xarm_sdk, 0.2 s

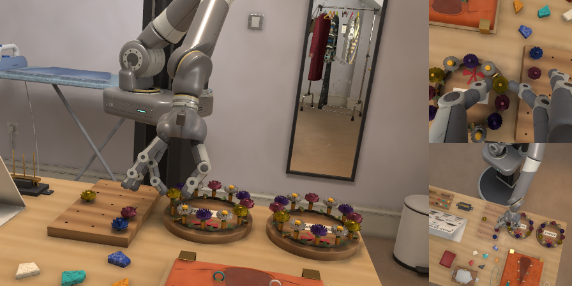R 441 418 92, 38 18 -91, 46 -89 2, 29, tips 0 -28 175, 30 100 175, 0 25 178, -30 94 176. Camera 1175 916 453, -84 -47 -28, -50 86 8
arm.set_servo_cartesian([441.3, 418.1, 91.7, 179.0, -25.0, 27.8])
arm.set_gripper_position(162)
arm.move_thumb(0.0, -27.5, 175.5)
arm.move_index(30.3, 100.1, 174.5)
arm.move_middle(0.0, 24.7, 177.6)
arm.move_ring(-30.3, 94.3, 176.1)

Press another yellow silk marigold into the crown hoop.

arm.set_servo_cartesian([440.7, 419.1, 86.5, 179.0, -25.0, 27.9])
arm.set_gripper_position(80)
arm.move_thumb(0.0, -17.4, 171.9)
arm.move_index(30.3, 100.0, 174.6)
arm.move_middle(0.0, 7.6, 171.5)
arm.move_ring(-30.3, 94.0, 176.2)
